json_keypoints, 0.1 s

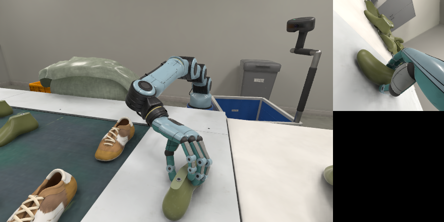R 416 970 34, -12 47 -87, -87 37 32, 56, tips 18 14 148, 25 88 149, 5 87 149, -15 86 145, -33 86 130. Camera 464 1353 363, 3 -93 -37, -100 -4 2
{"arm": {"points": [430.8, 913.6, 138.7, 449.4, 956.1, 21.8, 383.4, 984.1, 46.0], "thumb": [18.3, 13.7, 148.1], "index": [24.6, 87.7, 149.0], "middle": [4.6, 86.5, 149.2], "ring": [-15.2, 86.0, 144.8], "little": [-32.7, 85.7, 129.9]}}

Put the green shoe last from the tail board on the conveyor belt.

{"arm": {"points": [431.4, 900.7, 180.1, 445.5, 945.3, 65.5, 393.4, 970.2, 85.0], "thumb": [19.8, 47.7, 141.8], "index": [24.1, 70.2, 145.0], "middle": [5.5, 76.5, 146.2], "ring": [-15.0, 81.5, 144.0], "little": [-32.7, 83.7, 129.9]}}
